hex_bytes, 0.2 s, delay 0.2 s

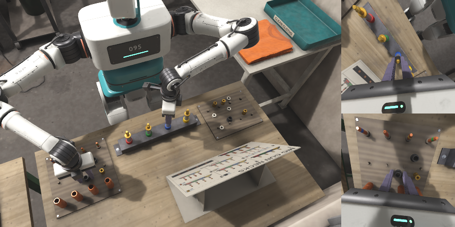R -307 973 285, 0 100 0, 93 0 37, 34. L 20 881 512, 0 100 0, 7 0 100, 19. Base. Camera 991, 3 85 52, 100 -3 0

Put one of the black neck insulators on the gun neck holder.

800800800800800800F92800800800800800800BC5800800800
